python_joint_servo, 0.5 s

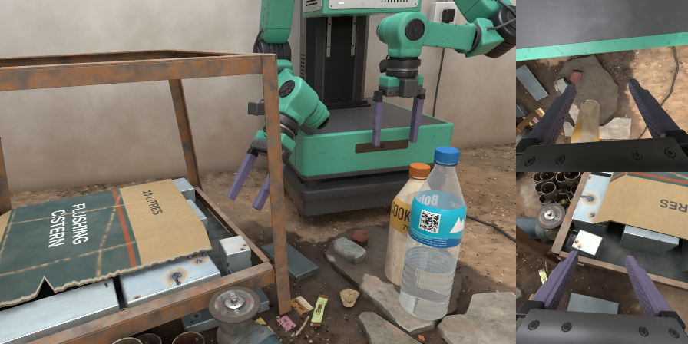R joints -25 5 -5 100 -40 -60 -93, 357 -359 172, 37 -55 -75, -88 -46 -9, 72. L joints 35 27 -87 124 36 -97 92, 270 -1 235, 0 0 -100, 0 100 0, 80. Torso joints 222. Camera 993 -455 471, -92 18 -36, 20 98 -3
right.servo_j([-0.429, 0.082, -0.081, 1.745, -0.698, -1.055, -1.622])
right.gripper.move(0.072)
left.servo_j([0.604, 0.470, -1.516, 2.161, 0.634, -1.697, 1.601])
left.gripper.move(0.080)
torso.move(0.222)

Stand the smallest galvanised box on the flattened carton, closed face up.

right.servo_j([-0.027, 0.095, -0.091, 1.200, -0.678, -1.084, -1.515])
left.servo_j([0.603, 0.470, -1.517, 2.160, 0.633, -1.697, 1.602])
